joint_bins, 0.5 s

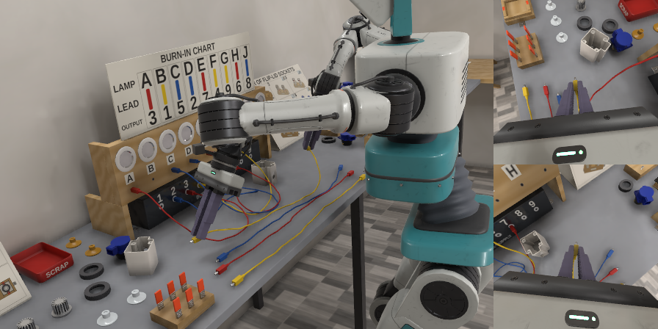R joints 109 41 -119 136 64 -91 -28, 404 -243 895, 41 -35 -84, -80 -58 -15, 11. L joints 96 40 -114 107 -116 91 -38, 490 297 846, 25 48 -85, 93 -36 7, 11. Torso joints 331. Base. Camera -138 1121 1393, 47 -81 -35, -88 -46 -11

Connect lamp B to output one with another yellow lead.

138 99 159 108 135 152 116 0 146 154 135 149 118 99 79 0 127 128 128 128
